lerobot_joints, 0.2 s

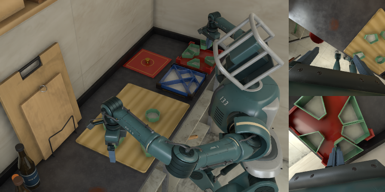R joints 116 114 -105 61 -102 87 -98, 133 -784 81, 7 -7 -100, 71 -70 10, 2. L joints 115 40 -103 80 108 -97 38, 523 246 272, 0 0 -100, 0 -100 0, 110. Torso joints 320. Base. Camera 311 1091 1301, 9 -74 -66, -99 -12 0
{"right_j1.pos": 115.8, "right_j2.pos": 114.5, "right_j3.pos": -105.4, "right_j4.pos": 60.6, "right_j5.pos": -102.3, "right_j6.pos": 86.6, "right_j7.pos": -98.3, "right_grip.pos": 2, "left_j1.pos": 115.4, "left_j2.pos": 40.3, "left_j3.pos": -103.4, "left_j4.pos": 79.6, "left_j5.pos": 108.3, "left_j6.pos": -96.8, "left_j7.pos": 38.1, "left_grip.pos": 100, "t1.pos": 320.0, "forward.pos": 0.0, "left.pos": 0.0, "turn_left.pos": 0.0}

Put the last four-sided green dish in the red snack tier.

{"right_j1.pos": 115.9, "right_j2.pos": 114.2, "right_j3.pos": -106.8, "right_j4.pos": 59.8, "right_j5.pos": -102.0, "right_j6.pos": 85.0, "right_j7.pos": -98.6, "right_grip.pos": 0, "left_j1.pos": 115.4, "left_j2.pos": 40.3, "left_j3.pos": -103.4, "left_j4.pos": 79.6, "left_j5.pos": 108.2, "left_j6.pos": -96.8, "left_j7.pos": 38.1, "left_grip.pos": 100, "t1.pos": 320.0, "forward.pos": 0.0, "left.pos": 0.0, "turn_left.pos": 0.0}
